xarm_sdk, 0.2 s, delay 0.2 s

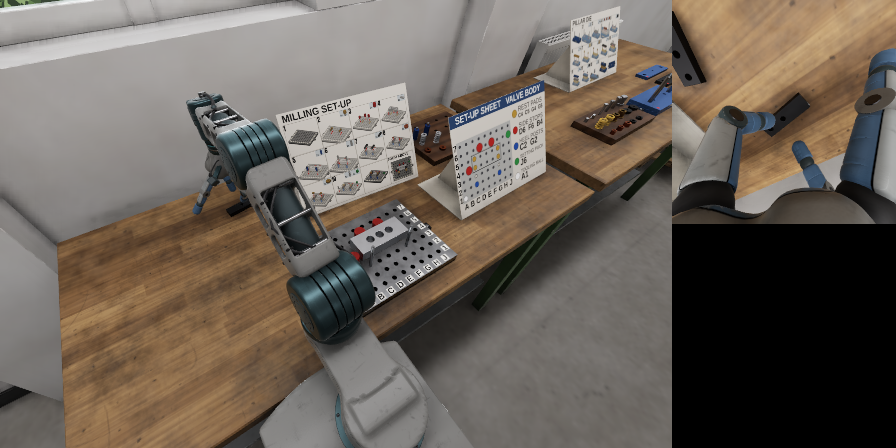R 735 23 925, 3 -4 -100, 98 20 3, 40, tips 0 -29 158, 125 0 137, 0 29 158, -125 0 137. Base. Head -31 49. Camera 7 122 1545, 57 -34 -75, -52 -86 0
arm.set_servo_cartesian([735.3, 22.8, 924.6, 178.5, 2.7, 101.7])
arm.set_gripper_position(210)
arm.move_thumb(0.0, -29.2, 157.6)
arm.move_index(124.6, 0.0, 137.5)
arm.move_middle(0.0, 29.4, 157.7)
arm.move_ring(-124.6, 0.0, 137.4)
base.move(0.0, 0.0, 0.0)
head.move(-31.2, 48.6)

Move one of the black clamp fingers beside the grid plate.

arm.set_servo_cartesian([733.4, 24.0, 910.6, 179.9, 0.4, 100.1])
arm.set_gripper_position(207)
arm.move_index(124.2, 0.0, 137.6)
arm.move_middle(0.0, 29.2, 157.7)
arm.move_ring(-124.0, 0.0, 137.1)
head.move(-31.1, 48.6)
